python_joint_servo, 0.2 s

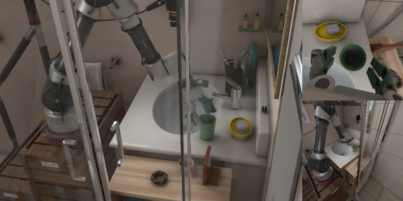R joints -21 24 134 -93 22 -46, 800 33 93, 48 -22 -85, -42 -91 0, 94. Camera 925 -1038 878, -25 80 -54, 96 25 -7
arm.servo_j([-0.370, 0.420, 2.333, -1.620, 0.388, -0.796])
arm.gripper.move(0.094)

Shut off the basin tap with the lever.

arm.servo_j([-0.469, 0.349, 2.300, -1.292, 0.442, -1.066])
